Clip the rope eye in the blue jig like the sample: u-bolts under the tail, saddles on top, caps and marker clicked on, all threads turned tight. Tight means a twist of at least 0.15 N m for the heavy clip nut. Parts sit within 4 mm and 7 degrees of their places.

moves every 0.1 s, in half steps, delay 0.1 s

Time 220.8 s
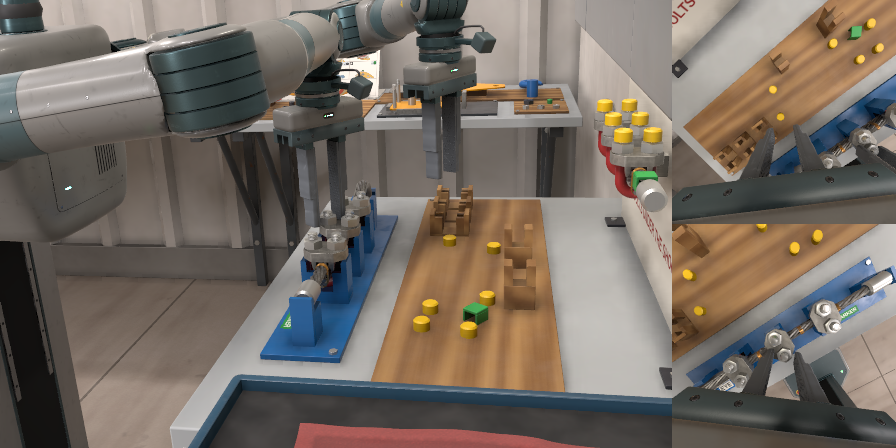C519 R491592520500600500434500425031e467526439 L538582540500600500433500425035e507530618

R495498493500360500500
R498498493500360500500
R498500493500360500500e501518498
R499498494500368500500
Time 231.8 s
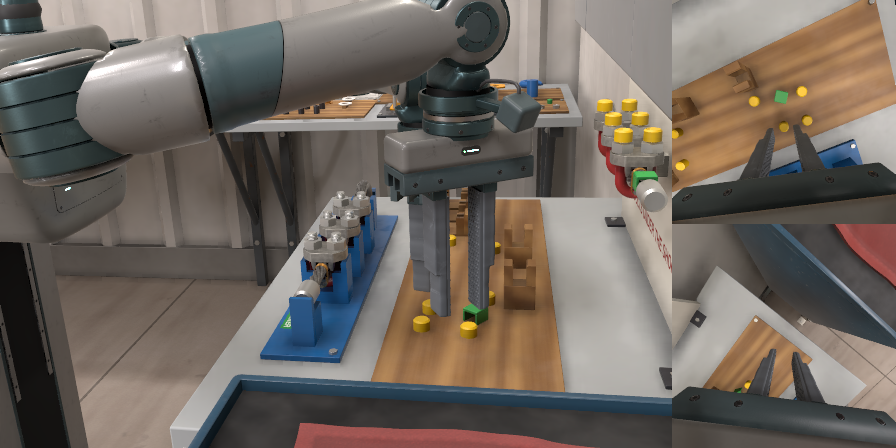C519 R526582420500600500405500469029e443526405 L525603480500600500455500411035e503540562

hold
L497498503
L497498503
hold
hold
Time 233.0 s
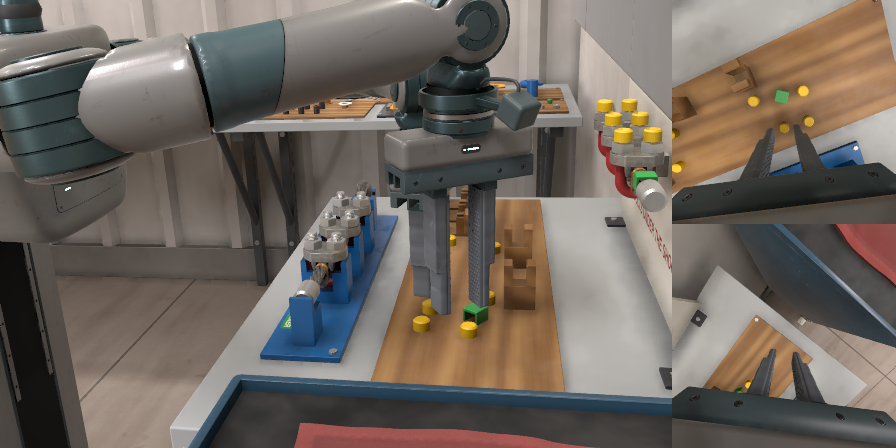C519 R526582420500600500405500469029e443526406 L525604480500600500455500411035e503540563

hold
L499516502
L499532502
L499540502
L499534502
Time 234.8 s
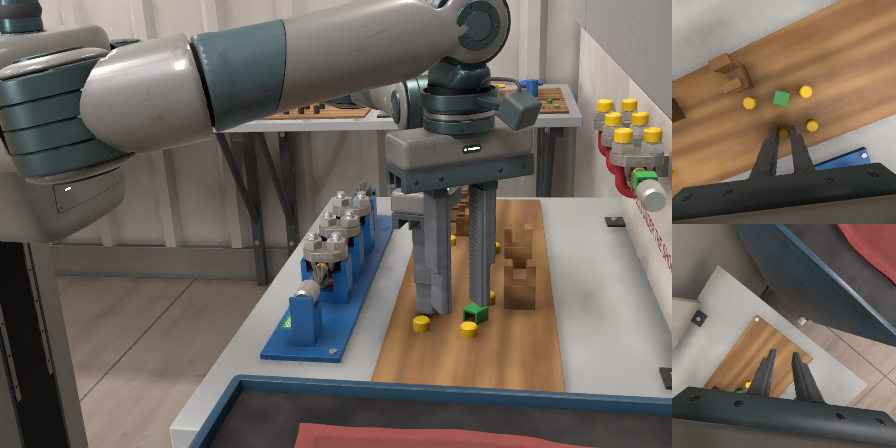C519 R526582420500600500405500469029e443526406 L525609480500600500455500411020e503543563

R498498506 L470416543498494499500
R501502524 L452408572500486500500
R505508548 L436412595500480503500
R514518584 L424420611500474503500
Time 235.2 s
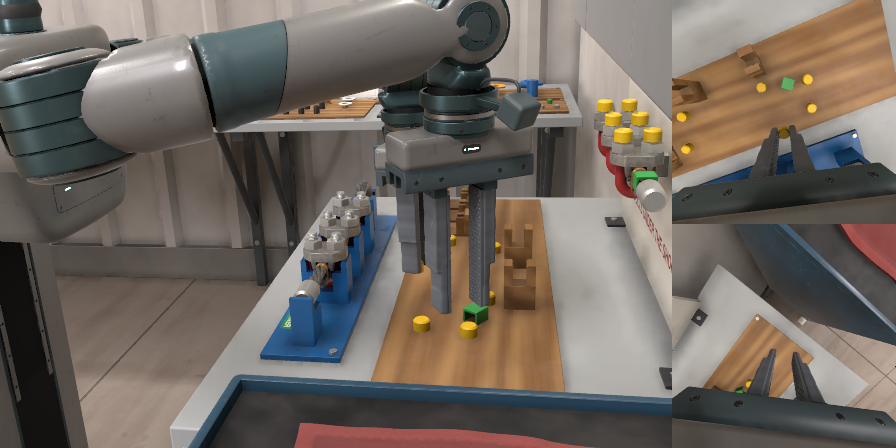C519 R527583423500600500405500469029e444526406 L518595490501600500461500408020e506535575

R520526612 L418428619500472503500
R525534637 L419436618502474501500e508464607
R526542645 L424444609503478503500e502466595
R524554641 L438466589503484503500e500480575
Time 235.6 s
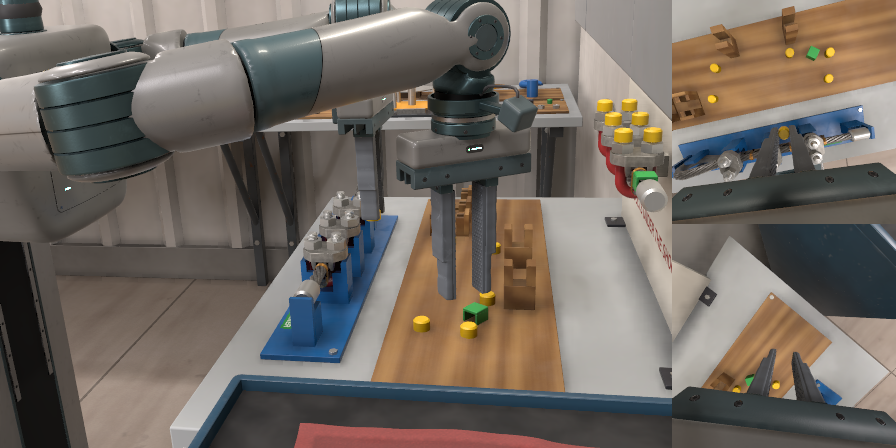C519 R531588444500600500405500469029e452529414 L506584509502600499475500403020e508528594

R521566626 L455486564e500494554
R515570589 L472504537500496503500
R508564553 L487510515
R502546523
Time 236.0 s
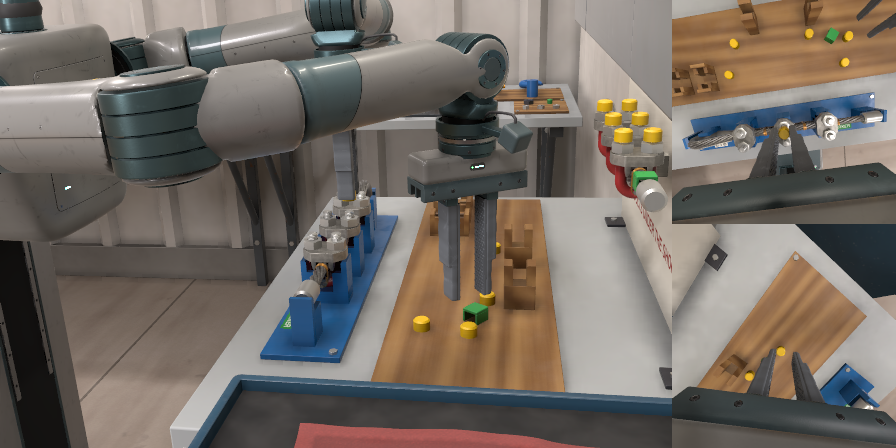C519 R535600462500600499405499469029e459534423 L500583518500600500479500402020e508528601

R499526507 L497502500
R497510503
hold
hold
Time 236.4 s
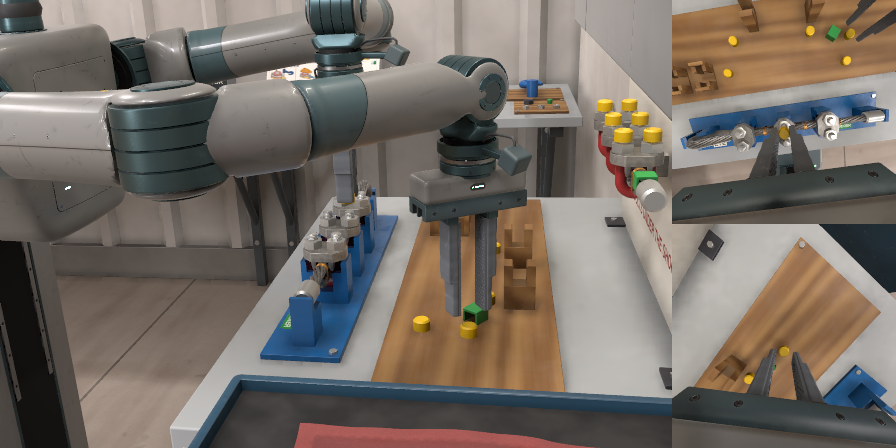C519 R535604463500600500405500469029e459536423 L500583518500600500479500402020e508528601

hold
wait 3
R498498499 L497498500
R497498497
hold
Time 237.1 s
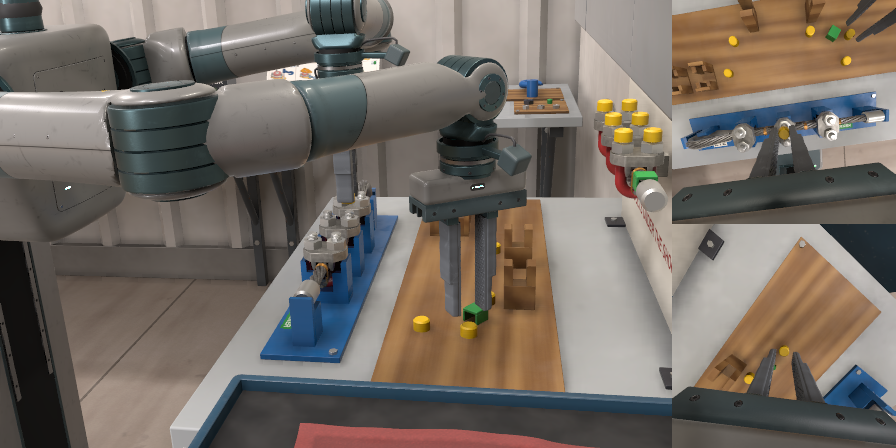C519 R535604462500600500405500469029e459536423 L500583518500600500479500402020e508528601

hold
hold
R499498502
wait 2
R499516502 L498510499
R498532499 L500522500
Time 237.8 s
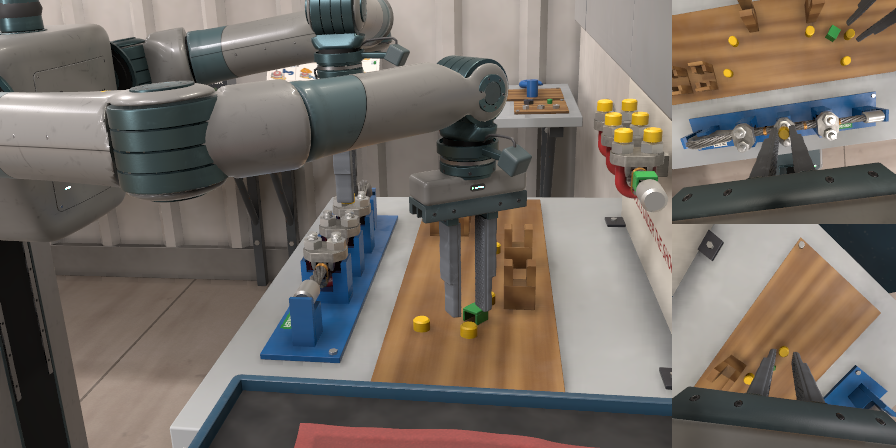C519 R535604462500600500405500469029e459537423 L500583518500600500479500402020e508528601

R498540499 L500530500
R498534499 L500530500
R499520502 L499520502
R497508503
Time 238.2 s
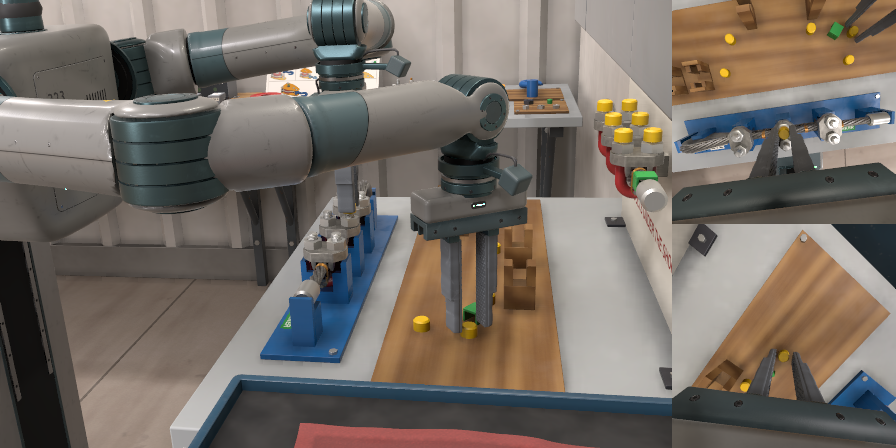C519 R535610462500600500405500469029e459540423 L500588517500600500479500402020e509531601

hold
L497504500
R497498500500500500471
hold
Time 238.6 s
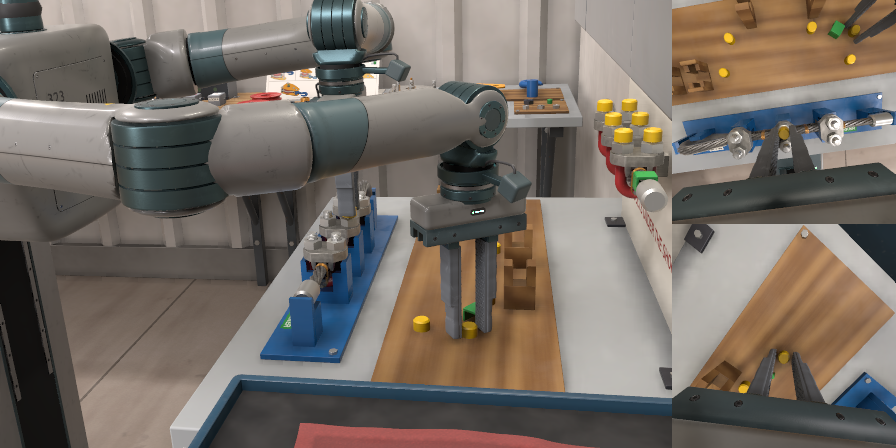C519 R535611462500600500405500469029e459540423 L500588517500600500479500402020e509531601

hold
hold
R499488502
R499472502
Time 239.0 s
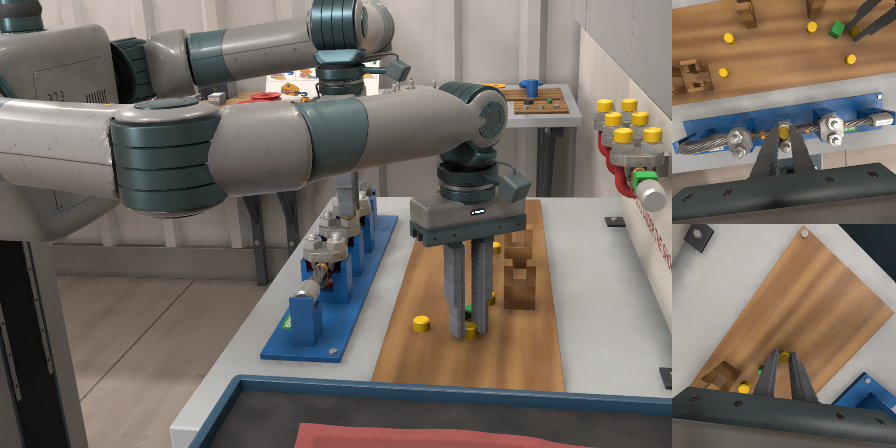C519 R535611462500600500405500469019e459540423 L500588517500600500479500402020e509531601

R499456502
R499446502
R497452500
R498468499
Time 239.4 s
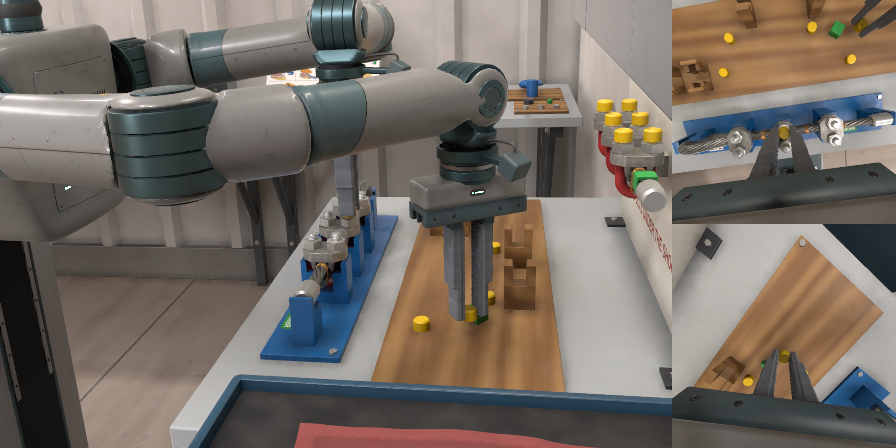C519 R535603462500600500405500469019e459536423 L500588517500600500479500402020e509531601

hold
R499496502
hold
hold
L497508500
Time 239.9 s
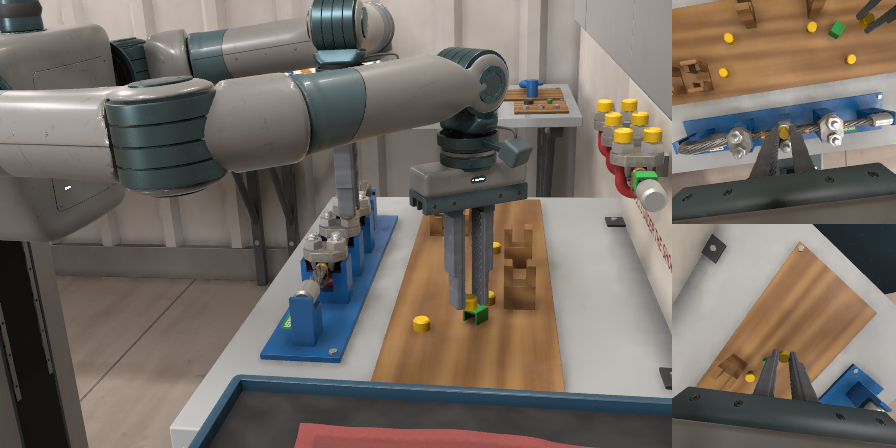C519 R535601462500600500405500469019e459535423 L500588517500600500479500402020e509531601

L497510500
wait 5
L497502500
L497496500
hold
hold
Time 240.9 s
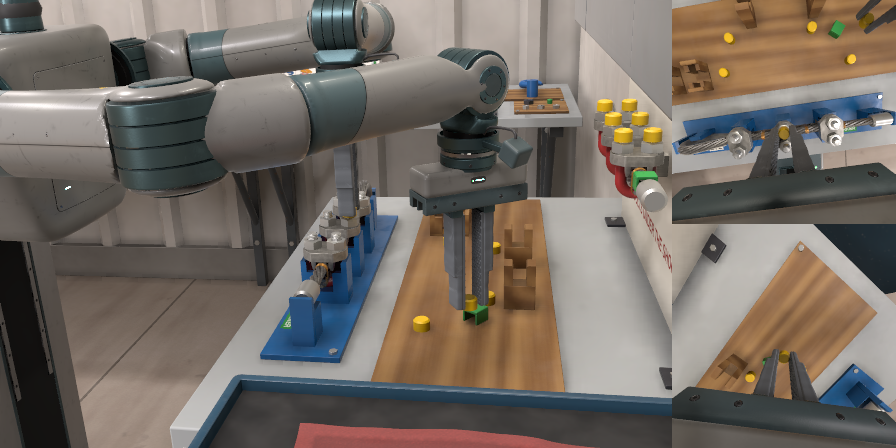C519 R535602462500600500405500469019e459536423 L500588517500600500479500402020e509531601

L497494500
hold
hold
L497496500500500500512
hold
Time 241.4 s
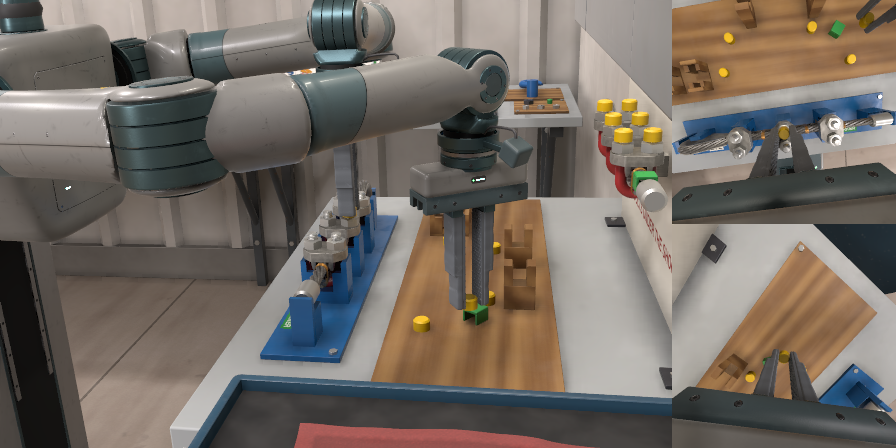C519 R535602462500600500405500469019e459535423 L500588517500600500479500402022e509531601

hold
L499498502
L499484502
L503468505
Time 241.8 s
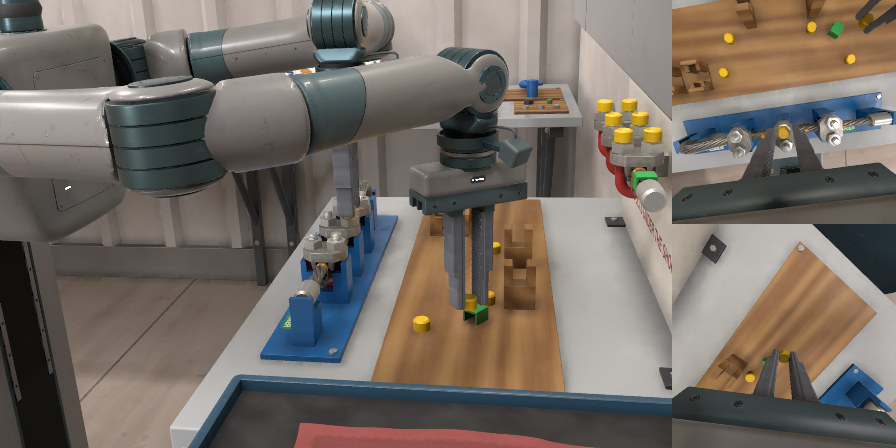C519 R535601462500600500405500469019e459535423 L500588517500600500479500402032e509531601

L528460520
R496494502 L556468538500500500503
R488482508500494500500 L592492558
R475468521500488500500 L614520572
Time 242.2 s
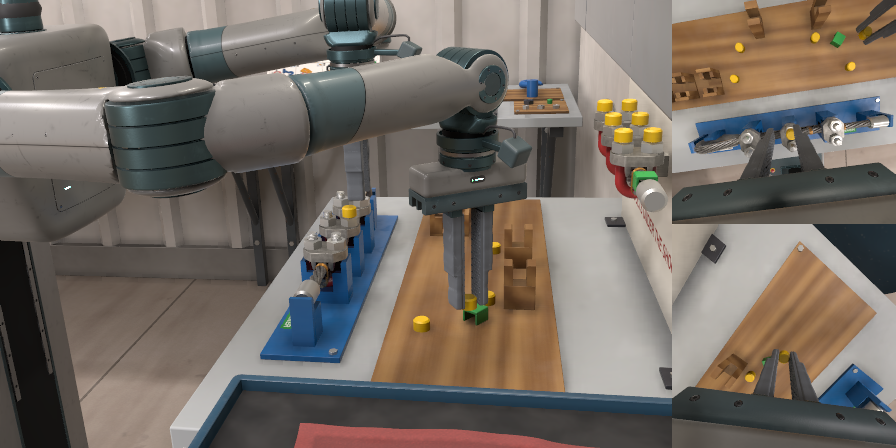C519 R534601462500600500405500468019e459535423 L508582522500600500479500402035e508529606

R449456541500468500500 L624542578
R424450562500448500500 L623552580
R406448573500430500500 L614564572
R400448578499420502500 L600572564500500497503
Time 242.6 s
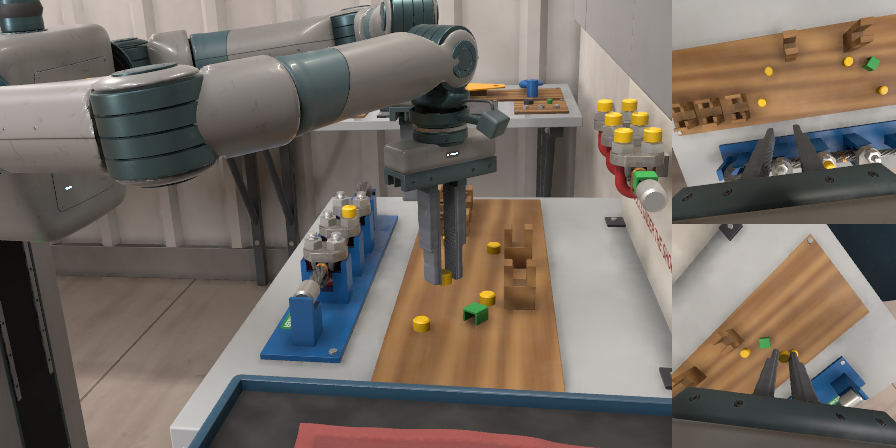C519 R524593471501600500417501445019e456531419 L530590535499600500479500402035e508535616

R398450577500414503500 L571574545
R398450577500412503500e496470502 L543566527e501530511
R398452577500416503500 L517548511
R400454575500424503500 L503528503
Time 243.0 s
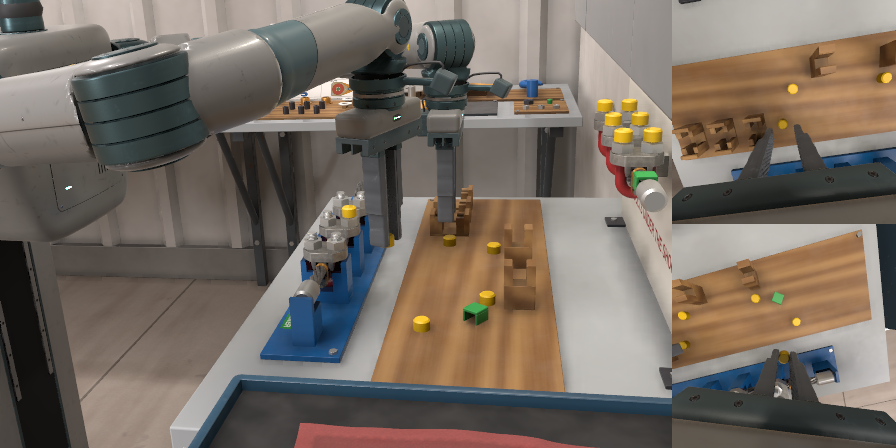C519 R510586483501600499449500414019e455528418 L540601541499600500479500402038e507540619

R416470565500444503500
R437490549500464503500
R463504529
R481510513
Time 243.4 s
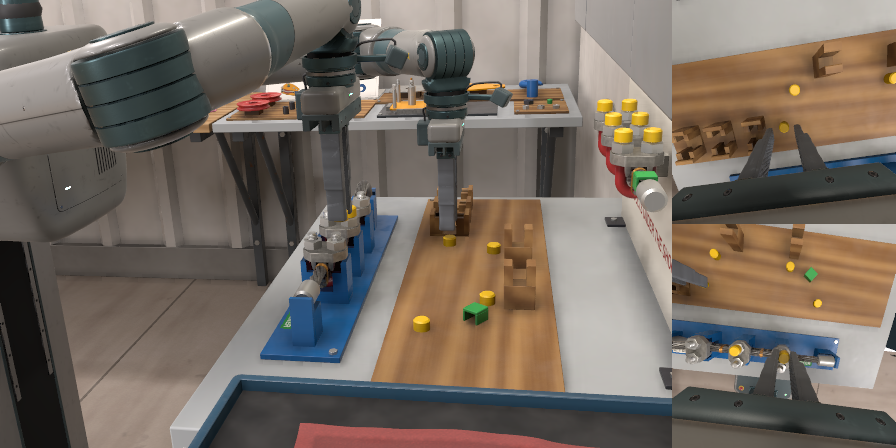C519 R496582494500600499479499402019e455524420 L540604541500600500479500402038e507541620

R493508505502498501500
hold
L497498500
hold
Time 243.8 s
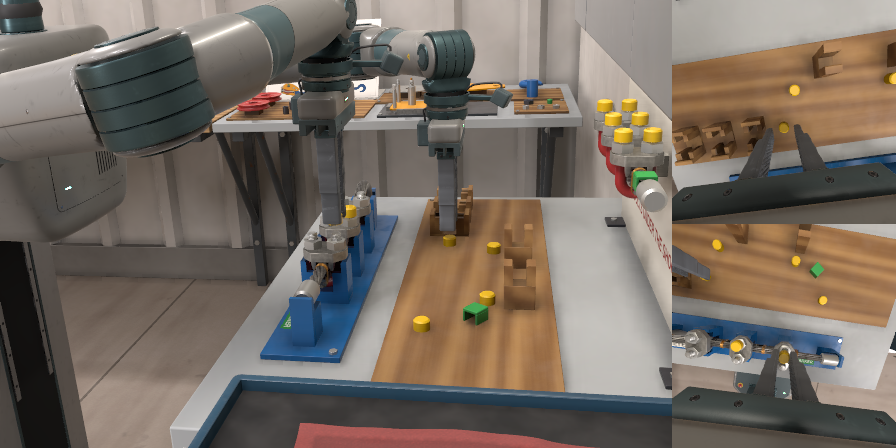C519 R495583495500600500480500402019e456525420 L540604541500600500479500402038e507541620

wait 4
L500516500
L500532500
L500540500
L498534499
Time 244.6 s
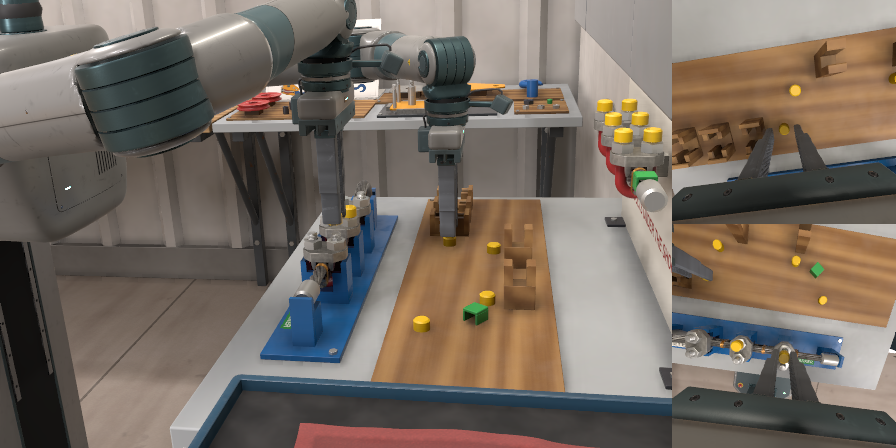C519 R495583495500600500480500402019e456525420 L540608541500600500479500402038e507544620

L498520499
L497508500500500500462
hold
L497498500
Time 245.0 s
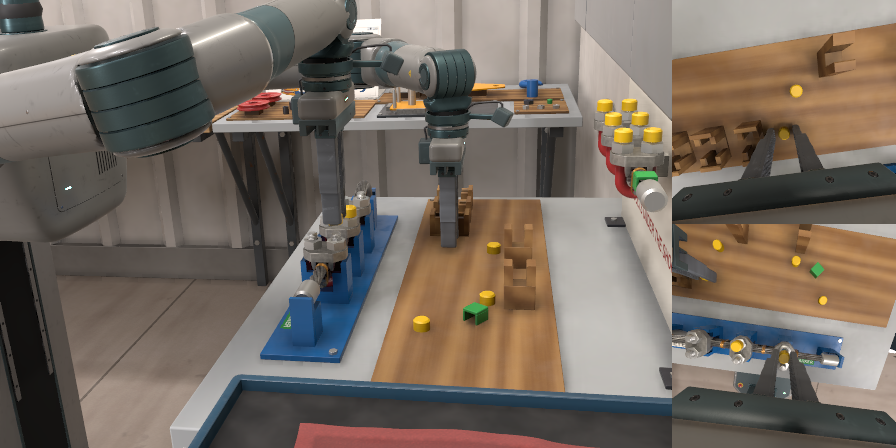C519 R495583495500600500480500402019e456525420 L540611541500600500479500402020e507545620

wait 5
L498496499
L498484499
L497468500
L487440500
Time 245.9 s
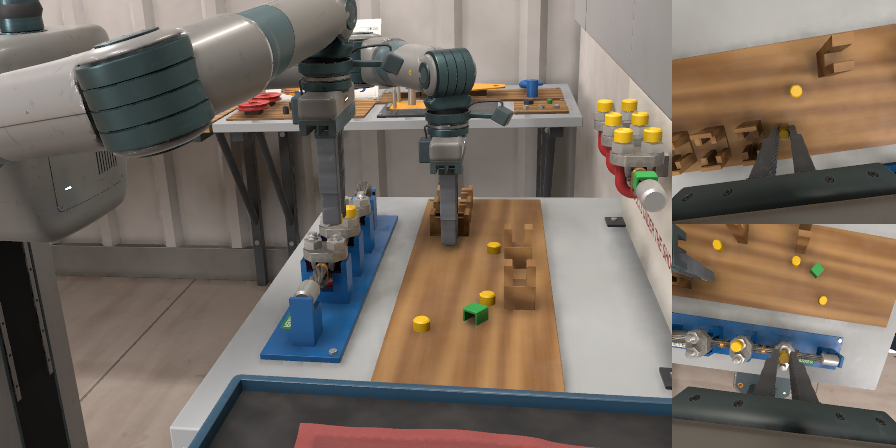C519 R495583495499600500480500402019e456525420 L540609541500600500479500402020e507544620

L473418501
L446402500
L420398499
L395408499
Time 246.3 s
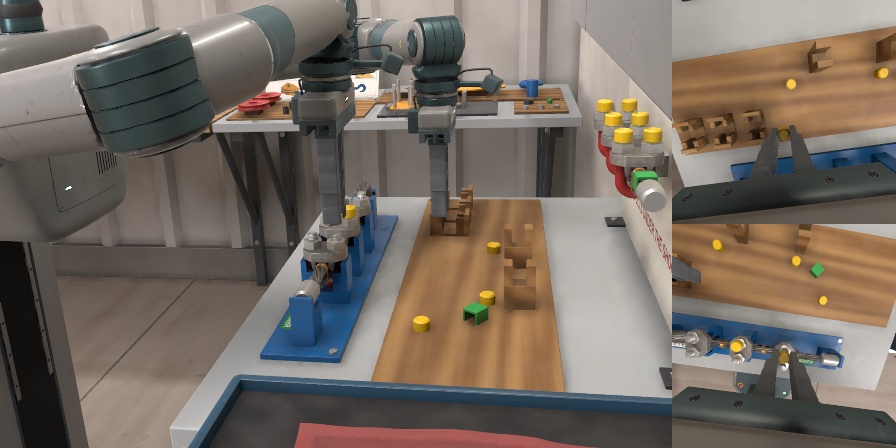C519 R495583495499600500480500402019e456525420 L533594541501600500479500402020e507537622

L379422499
L376438500
L385454499
L410476499e497478500
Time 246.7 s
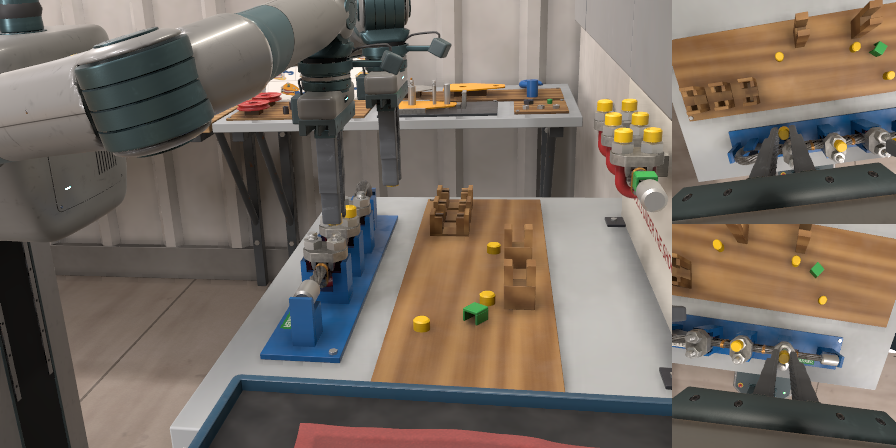C519 R495583495499600500480500402019e456525420 L515583541501600500479500402020e506531624

L436496499e500494497
L464508499e500500500
L482510500e501510498
L494506501
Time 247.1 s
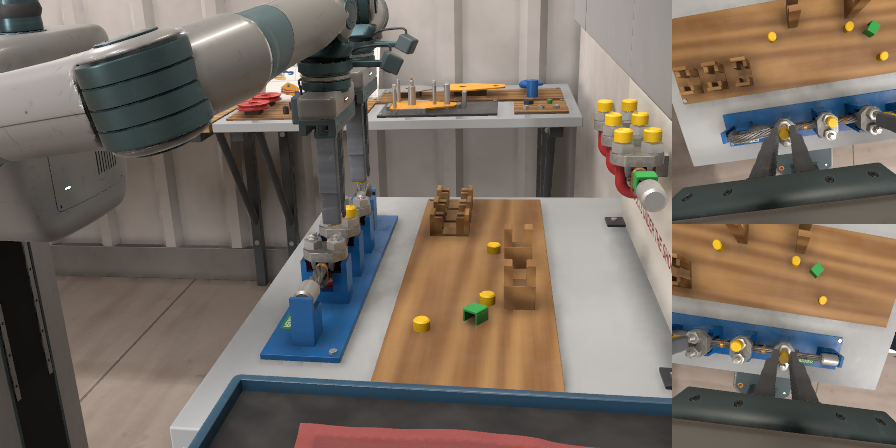C519 R495583494500600500480500402019e456525420 L505583541500600500479500402020e505529624

L497502500
hold
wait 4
R498510499 L498510499
R498520496 L498520499
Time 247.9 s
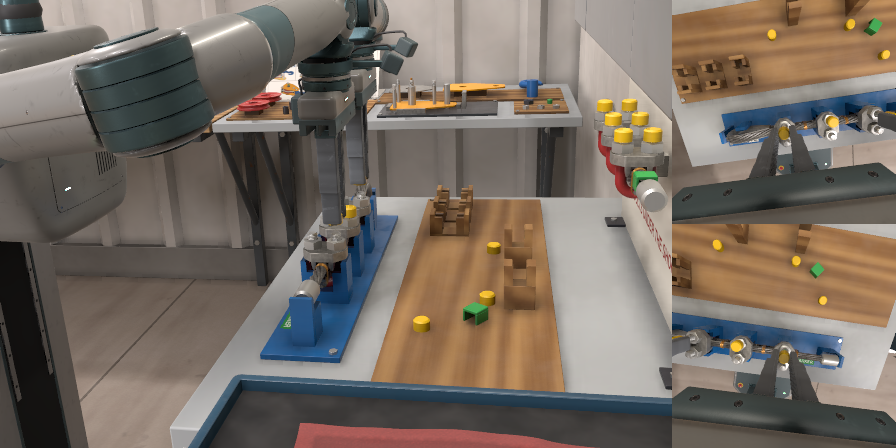C519 R495583495500600500480500402019e456525420 L505583541500600500479500402020e505530625

R498530496 L498530499
R498530499 L498528499
R497520500 L497520500
R497508500 L497510500
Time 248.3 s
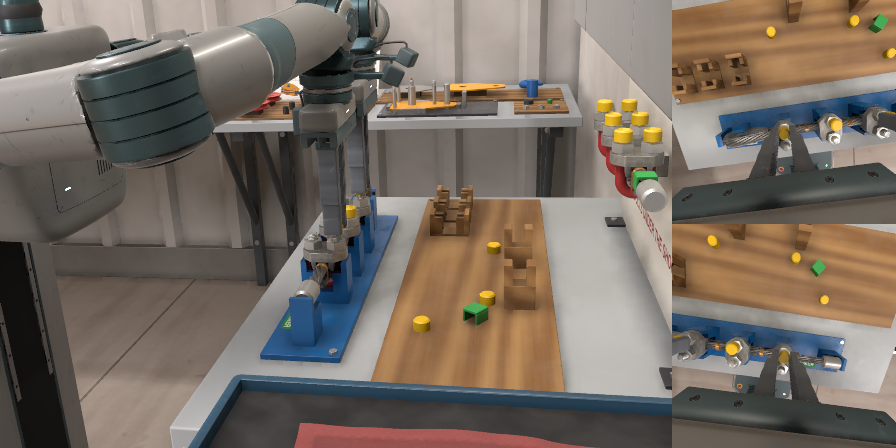C519 R495588494499600500480500402019e456528420 L505588541500600500479500402020e506533625

R497504500
R497504500500500500500
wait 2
R498514499 L497512500
R498520499 L497520500
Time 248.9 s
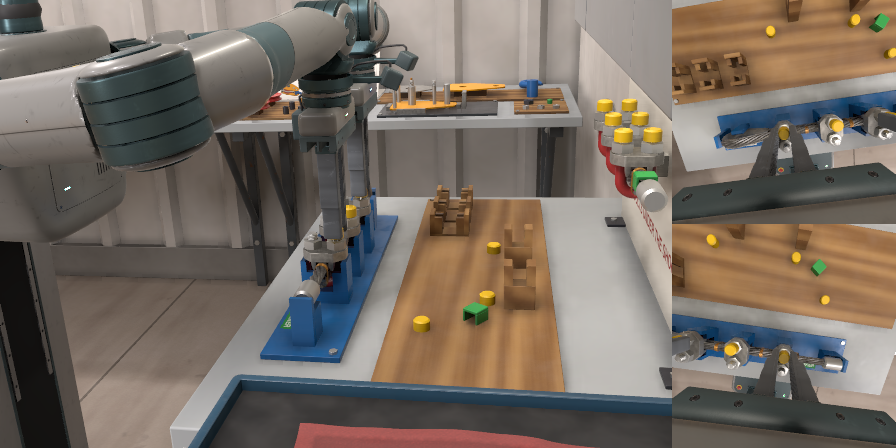C519 R495588494500600500480500402019e456528420 L505588541500600500479500402020e506533625

R497522500 L497522500
hold
hold
R497520500
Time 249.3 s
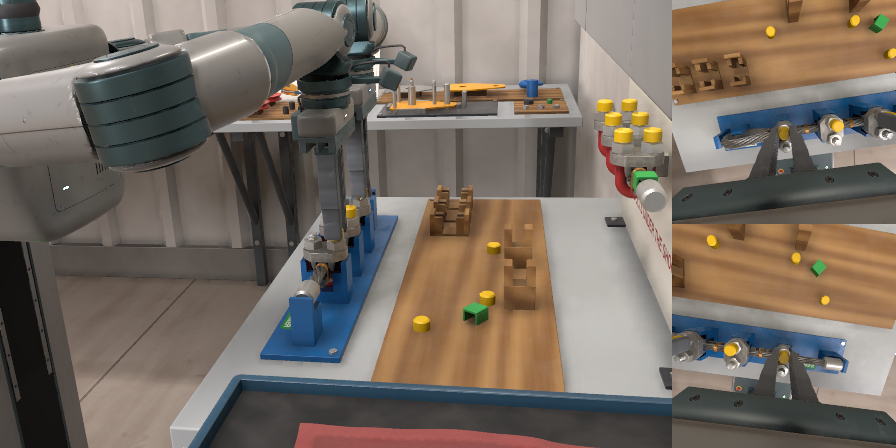C519 R495588494501600500480500402019e456529420 L505589541501600500479500402020e506533625

hold
hold
R497508500 L497506500
R497498500 L497496500
R497496500 L497494500
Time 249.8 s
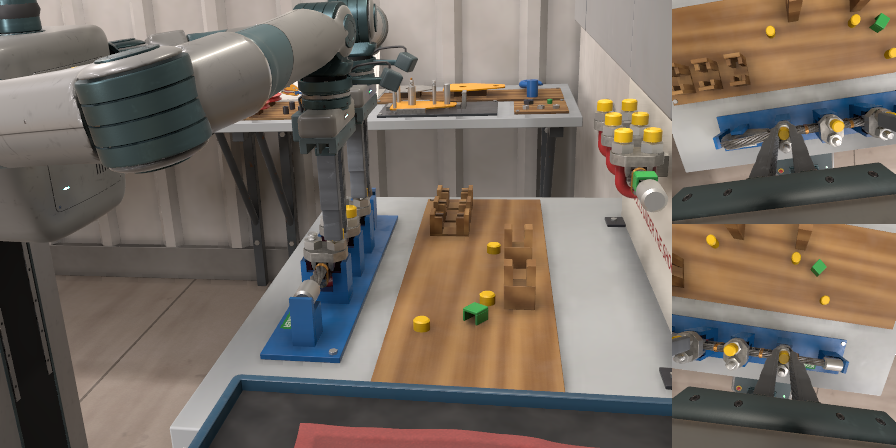C519 R495589494500600500480500402019e456529420 L505589541500600500479500402020e506533625

hold
hold
hold
hold
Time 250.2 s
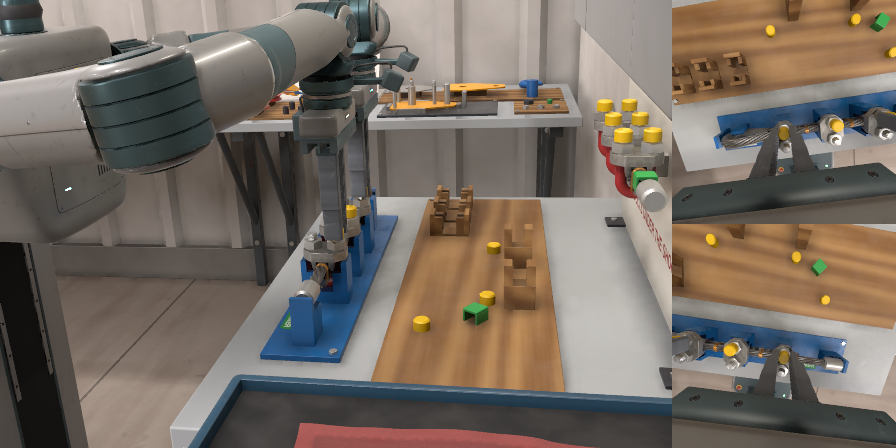C519 R495589494500600500480500402019e456529420 L505588541500600500479500402020e506533625

hold
hold
R497498500500500500513 L497498500
L497496500
hold
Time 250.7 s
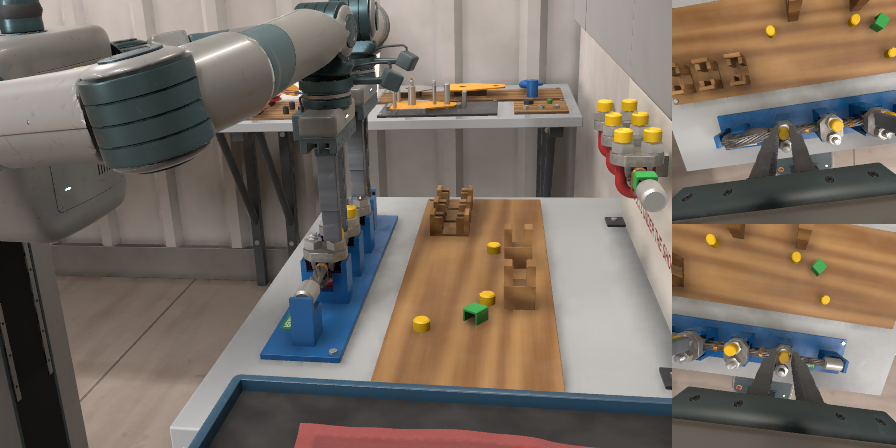C519 R495588494500600500480500402032e456528420 L505588541500600500479500402020e506533625

R497496500
R498486499
R503472497
R518460481
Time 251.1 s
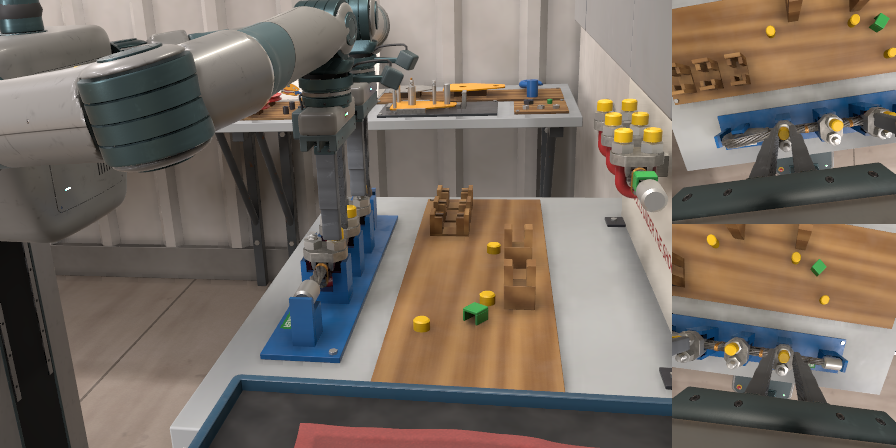C519 R495587494500600500480500402032e456527420 L505588541500600500479500402020e506533625

R537460461500500500503
R564480434e489494486
R582506415
R593534405
